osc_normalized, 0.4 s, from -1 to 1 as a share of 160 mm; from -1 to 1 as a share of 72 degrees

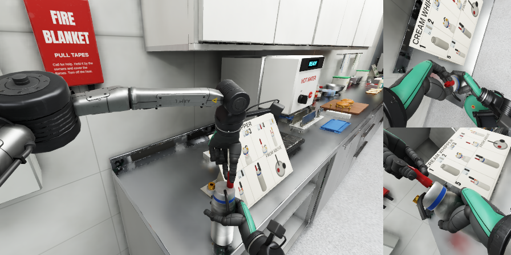R 514 92 114, 16 99 -4, 99 -16 2, 36, tips 16 14 124, 21 68 124, 4 61 124, -13 66 121, -28 81 109. L 513 47 229, -36 -12 -93, -89 -26 38, 13, tips 15 -32 124, 24 -59 126, 6 -61 125, -10 -42 56, -22 -41 51. Base. Camera 107 27 534, 88 28 -39, 29 -96 -1

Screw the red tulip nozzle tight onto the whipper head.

[0.000, 0.000, 0.000, 0.000, 0.000, 0.000, 0.58, 0.000, 0.000, 0.000, 0.000, 0.000, 0.000, 0.000, 0.000, 0.000, 0.000, 0.000, 0.000, 0.006, -0.007, -0.002, 0.003, -0.012, 0.006, 0.003, -0.013, -0.637, 1.00, 0.003, 0.002, 0.006, 0.001, -0.008, -0.003, 0.000, -0.002, 0.000, 0.001, -0.015, -0.007, 0.000, 0.000, 0.000, 0.000, 0.000, 0.000]
